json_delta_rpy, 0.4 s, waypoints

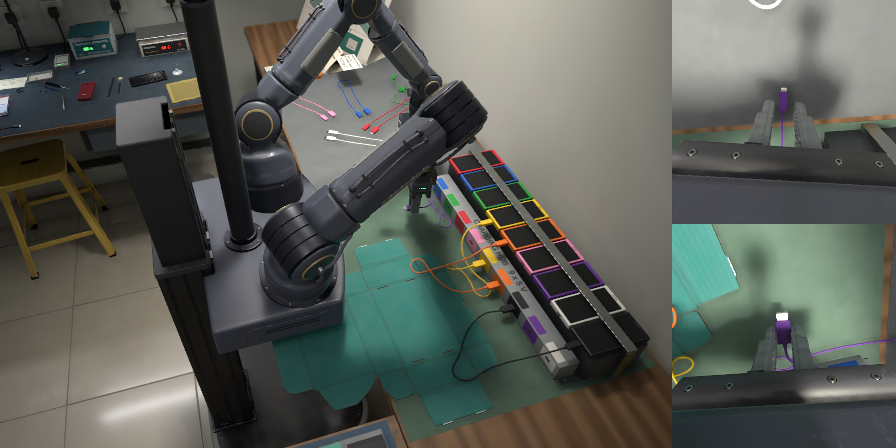R 409 56 63, 0 0 -100, 19 98 0, 15. L 500 254 66, 0 0 -100, 98 -18 0, 22. Base. Camera -52 -841 998, 19 68 -71, 96 -29 -2

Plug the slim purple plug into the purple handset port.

{"right": {"position": {"x": 0.0, "y": 0.0, "z": -0.4}, "grip": 0.00}, "left": {"position": {"x": -2.0, "y": -13.8, "z": -48.2}, "rotation": {"roll": 0.2, "pitch": -0.2, "yaw": 1.9}}, "base": {"forward": 0.1, "left": 0.0, "turn_left": 0.0}}
